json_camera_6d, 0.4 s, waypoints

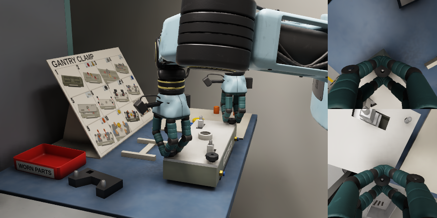R 203 28 1008, 0 96 26, -4 -26 96, 0, tips 19 -1 129, 19 5 131, -19 5 130, -19 -5 130. L 17 92 775, 0 97 26, -55 -21 81, 0, tips 19 2 129, 19 -5 131, -19 -2 129, -19 4 130. Base. Camera 370, 0 -96 -26
{"right": {"position": [0.203, 0.028, 1.008], "rotation": [-0.999, 0.011, -0.043, -0.044, -0.264, 0.964], "gripper": 0.000, "thumb": [0.019, -0.001, 0.129], "index": [0.019, 0.005, 0.131], "middle": [-0.019, 0.005, 0.130], "ring": [-0.019, -0.005, 0.130]}, "left": {"position": [0.017, 0.092, 0.775], "rotation": [-0.835, 0.145, -0.530, -0.550, -0.214, 0.807], "gripper": 0.000, "thumb": [0.019, 0.002, 0.129], "index": [0.019, -0.005, 0.131], "middle": [-0.019, -0.002, 0.129], "ring": [-0.019, 0.004, 0.130]}, "base": [0.000, 0.000, 0.000]}

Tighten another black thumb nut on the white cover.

{"right": {"position": [0.203, 0.027, 1.008], "rotation": [-0.552, -0.219, 0.805, 0.834, -0.145, 0.532], "gripper": 0.000, "thumb": [0.019, 0.022, 0.112], "index": [0.019, -0.031, 0.100], "middle": [-0.019, -0.031, 0.101], "ring": [-0.019, 0.031, 0.101]}, "left": {"position": [0.016, 0.091, 0.775], "rotation": [-0.921, -0.103, 0.375, 0.389, -0.243, 0.889], "gripper": 0.000, "thumb": [0.018, -0.021, 0.113], "index": [0.019, 0.033, 0.099], "middle": [-0.019, 0.030, 0.102], "ring": [-0.019, -0.030, 0.101]}, "base": [0.000, 0.000, 0.000]}
